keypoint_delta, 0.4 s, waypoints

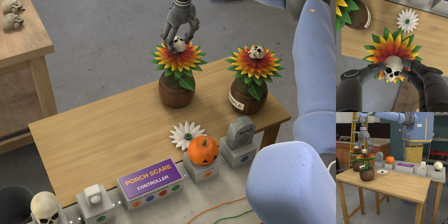R 72 1197 1374, -1 100 0, -81 -1 -58, 42, tips 0 -31 176, 15 34 178, -15 32 178. Base. Camera 1499, 2 76 65, 100 -2 0

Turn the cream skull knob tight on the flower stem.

R500501499497500456505500543t500506499i500492499m500493498 B500500500
